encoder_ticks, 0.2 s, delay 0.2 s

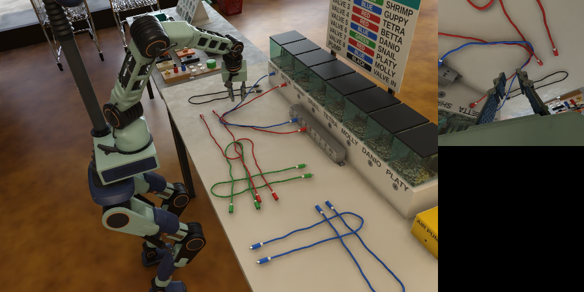R joints 56 32 70 113 -19 46 -48, 491 72 128, 13 30 -94, -92 38 -1, 30. Torso joints 271. Base. Camera 72 -1158 929, 19 75 -63, 94 -33 -10
2691,2417,2841,3333,1827,2567,1502,30,271,0,0,2048

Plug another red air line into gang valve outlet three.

2617,2482,2880,3402,1763,2554,1413,30,271,0,0,2048
